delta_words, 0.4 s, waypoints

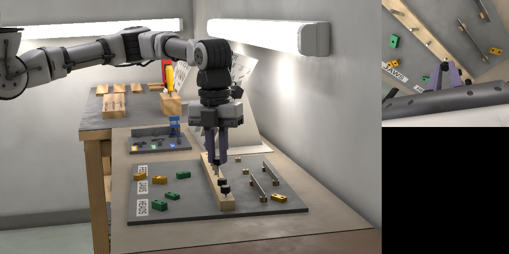R 43 316 1154, 1 100 0, 91 -1 -42, 16. Base. Camera 404, -1 21 98, 100 5 0

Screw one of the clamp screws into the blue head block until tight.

R left 56 up 21 away 138 ccw 26 close 16 B500500500
